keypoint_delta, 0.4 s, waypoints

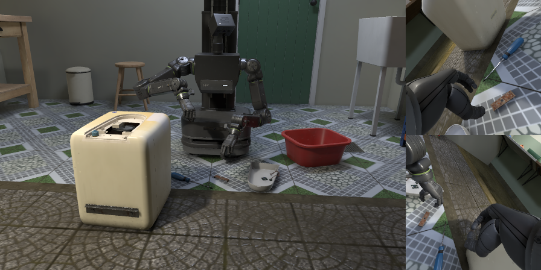R -62 453 1582, 0 100 0, 51 0 -86, 1, tips 15 28 91, 15 46 92, 6 38 54, -9 36 48, -18 35 43. L 128 639 1575, 0 100 0, 59 -1 81, 40, tips 12 -13 104, 20 -66 105, 5 -65 105, -8 -34 55, -18 -33 50. Base. Camera 779, 0 31 95, 100 0 0

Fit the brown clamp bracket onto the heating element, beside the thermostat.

R500500500503500496498500504t500505498i501495497r500500500l500500500 L500500500503501503498501496t500500500m500500500r500500499l500500499 B494498470
